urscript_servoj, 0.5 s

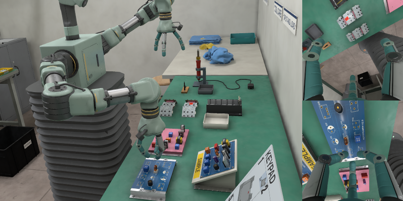R joints 86 61 -91 102 -126 105 47, 476 -363 69, 0 0 -100, -78 63 0, 26, tips 0 -21 147, 19 11 146, -18 10 147. L joints 121 45 -92 109 -107 126 -67, 417 212 311, 0 0 -100, 0 -100 0, 142, tips 0 82 147, 71 -41 147, -71 -41 147. Torso joints 315. Base. Camera 753 -1245 637, -27 89 -37, 96 26 -8
servoj([1.5038, 1.0621, -1.5799, 1.7749, -2.1922, 1.8264, 0.8176]) # right
rq_move(209) # right
set_thumb([0.000, -0.021, 0.147]) # right
set_index([0.019, 0.011, 0.146]) # right
set_middle([-0.018, 0.010, 0.147]) # right
servoj([2.1092, 0.7779, -1.6061, 1.9081, -1.8653, 2.1927, -1.1739]) # left
rq_move(0) # left
set_thumb([0.000, 0.082, 0.147]) # left
set_index([0.071, -0.041, 0.147]) # left
set_middle([-0.071, -0.041, 0.147]) # left
set_torso([0.315])
set_base([0.000, 0.000, 0.0000])

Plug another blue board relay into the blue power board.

servoj([1.5677, 0.7794, -1.6819, 1.6667, -2.1284, 1.7501, 0.0496]) # right
set_thumb([0.000, -0.020, 0.147]) # right
servoj([2.1096, 0.7785, -1.6051, 1.9100, -1.8647, 2.1929, -1.1724]) # left
